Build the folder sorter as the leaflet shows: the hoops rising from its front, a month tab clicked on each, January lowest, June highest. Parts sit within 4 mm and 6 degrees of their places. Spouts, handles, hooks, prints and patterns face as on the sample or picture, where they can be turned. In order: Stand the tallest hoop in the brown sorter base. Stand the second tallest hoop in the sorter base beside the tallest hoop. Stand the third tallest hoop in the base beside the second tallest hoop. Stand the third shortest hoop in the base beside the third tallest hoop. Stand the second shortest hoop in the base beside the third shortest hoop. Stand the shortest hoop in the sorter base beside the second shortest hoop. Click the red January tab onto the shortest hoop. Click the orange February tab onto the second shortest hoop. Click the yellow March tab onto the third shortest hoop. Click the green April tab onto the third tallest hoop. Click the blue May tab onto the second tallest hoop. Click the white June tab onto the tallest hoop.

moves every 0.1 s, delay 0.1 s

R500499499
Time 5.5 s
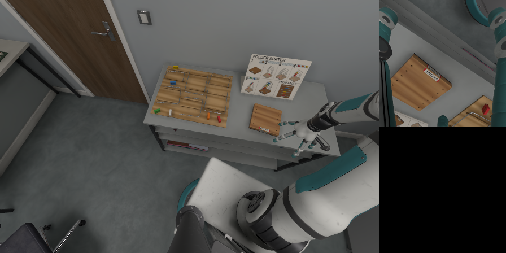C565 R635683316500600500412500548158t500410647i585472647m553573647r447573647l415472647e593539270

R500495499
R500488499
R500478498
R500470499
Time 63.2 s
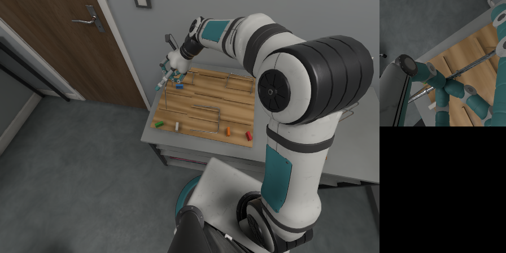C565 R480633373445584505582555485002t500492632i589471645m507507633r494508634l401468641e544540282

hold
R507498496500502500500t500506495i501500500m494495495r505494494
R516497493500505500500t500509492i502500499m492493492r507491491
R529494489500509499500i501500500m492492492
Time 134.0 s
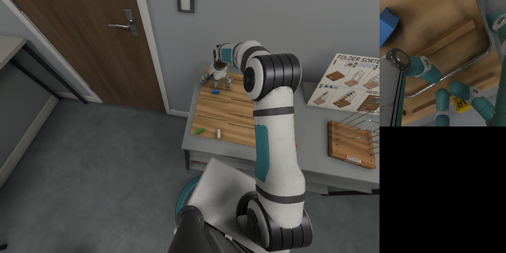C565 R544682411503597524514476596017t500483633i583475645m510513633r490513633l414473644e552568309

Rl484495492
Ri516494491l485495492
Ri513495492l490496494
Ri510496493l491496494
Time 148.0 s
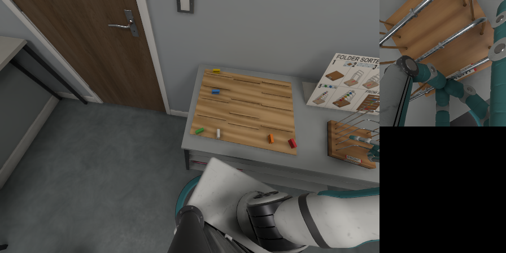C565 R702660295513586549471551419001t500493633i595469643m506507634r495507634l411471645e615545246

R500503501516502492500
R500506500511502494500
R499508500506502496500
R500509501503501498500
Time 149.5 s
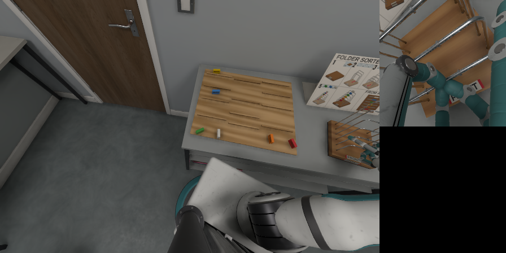C565 R703664296524572565475570433001t500492633i595469643m506507634r494507633l411471645e618546243

Rt500499500m501501500r499501500
R500500500t500499499
Rt500498500i502499499m500501499r500501499l498500499
Rt500494500i505498497m502504499r498504499l494498497
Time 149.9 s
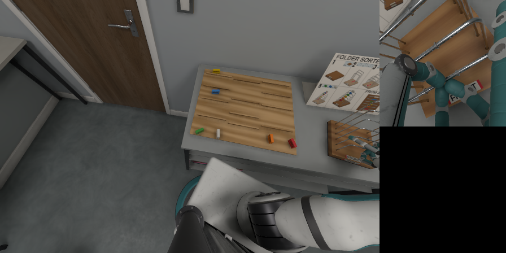C565 R703664296524572565475569433004t500491633i594470644m507508634r493508634l411471645e618547243

Rt500491500i510496493m503506499r497506499l488496494
Rt500494500i512496491l483495490
Ri509497493
Ri505499496l489497492
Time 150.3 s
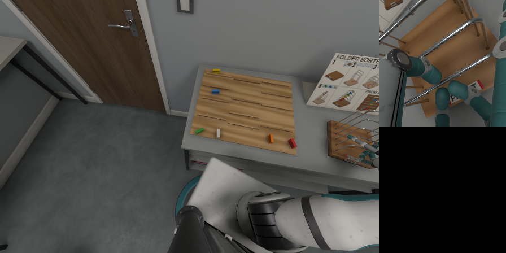C565 R703664296524572565475569432017t500483633i603466638m510513633r490513633l398467638e618547243

R498497498t500496500i508497493m502504500r498503500l492497494
R498495496r498503500l494498495
R496490493m502503500r498503500
R493485490499499500500
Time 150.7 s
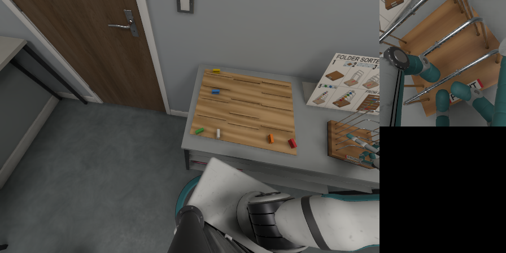C565 R703663295524572565475569432023t500480633i610464632m511516633r488516633l388464630e616545242

R487479490496494498500i502500498
R480477493493489497500
R473478500488483495500i501500499
R467480506484477493500i503499497
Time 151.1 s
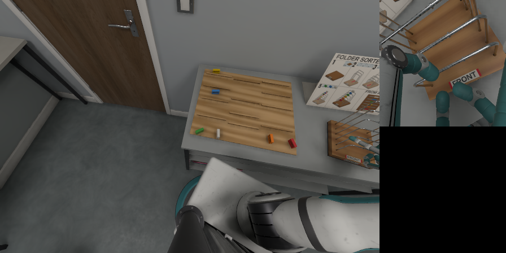C565 R696655291519576562486565425026t500479632i611464631m512517633r488517633l388464630e607539242

R463482511481472491500
R460484513480469490500i503499497
R460486514479468489500
R460488514479468489500
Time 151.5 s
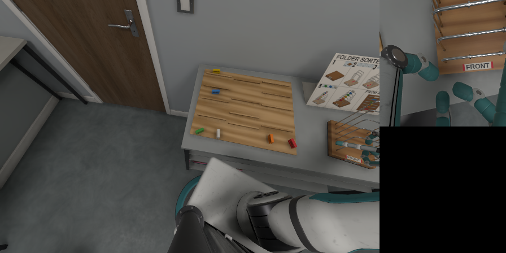C565 R680648295508590544529540413026t500479632i612464630m512517633r488517633l388464630e594532245

R460495515480468489500
R459504514481467488500
R460513513483467488500
R461520513484467489500
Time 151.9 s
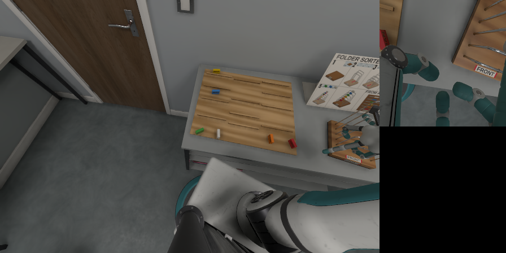C565 R663648301511597520573506432026t500479633i612464630m512517633r488517633l388464630e583528248

R461525512485466490500
R461526512487465490500
R462527512489465491500
R465527510490467493500
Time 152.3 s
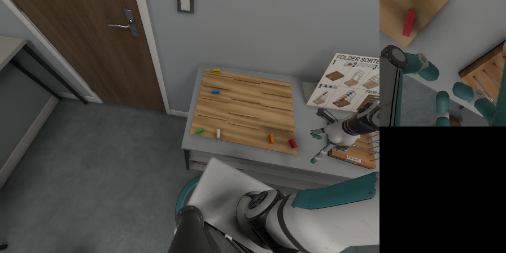C565 R646659306520598506596482479026t500479633i612464630m512517633r488517633l388464630e579528253

R472525507493473495500
R480522505496481497500
R489515503498490499500
R495510501499496500500
